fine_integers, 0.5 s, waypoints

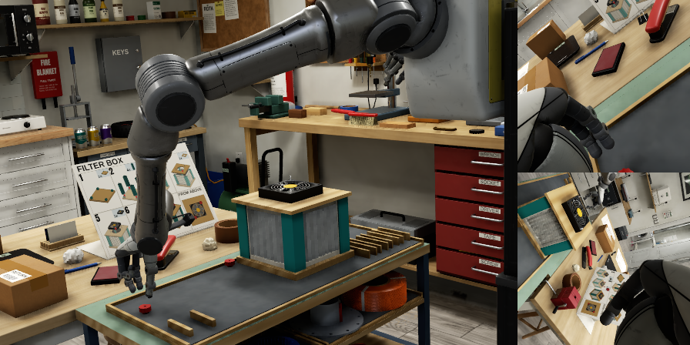R 624 -521 432, 57 1 -82, 5 100 4, 25, tips 14 22 134, 16 80 135, 7 47 80, -11 43 71. L 610 453 70, 1 0 -100, -100 0 -1, 40, tips 14 -22 134, 26 -79 135, 7 -79 135, -11 -44 71. Base. Camera -637 1192 617, 73 -65 -21, -68 -73 -7
62424,-52093,43227,784,25360,381,2500,1387,2215,13448,1624,7974,13500,665,4696,7977,-1068,4316,7092,60999,45348,6992,-22121,22207,-75,3983,1399,-2250,13373,2583,-7852,13535,684,-7854,13541,-1068,-4363,7131,0,0,0

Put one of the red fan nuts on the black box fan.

62423,-52076,43234,789,25370,393,2514,1395,2215,13452,1618,7932,13497,659,4710,8002,-1085,4354,7020,60894,45402,2979,-22081,22080,-75,4001,1412,-2228,13375,2534,-7913,13531,702,-7873,13576,-1066,-4363,7140,10,-2,3
